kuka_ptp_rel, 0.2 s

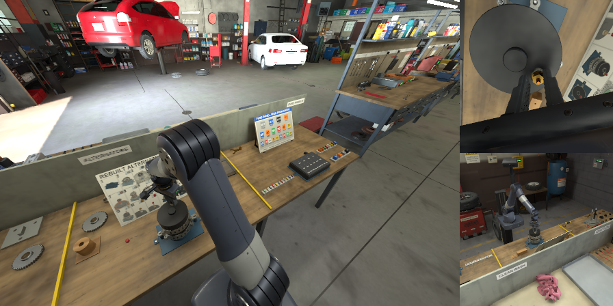R joints -17 39 86 0 54 71, 505 138 199, 1 0 -100, 81 59 1, 22. Torso joints 584. Base. Camera 16 113 821, 67 -39 -63, -50 -87 0

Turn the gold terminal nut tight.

PTP_REL {A1 0.32, A2 1.33, A3 -2.30, A4 -0.02, A5 0.98, A6 -0.32}
GRIP(21.1)
